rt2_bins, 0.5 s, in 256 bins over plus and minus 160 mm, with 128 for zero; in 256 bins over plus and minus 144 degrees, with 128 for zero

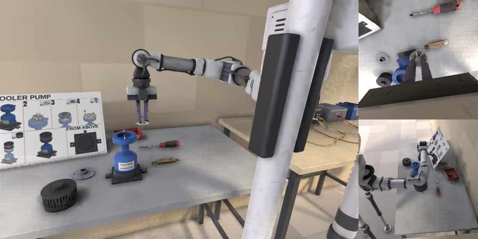R 658 264 207, 0 0 -100, -8 -100 0, 15. Base. Camera -93 407 441, 88 -36 -31, -36 -93 4

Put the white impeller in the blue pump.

0 79 183 126 128 128 129 254 128 128 128
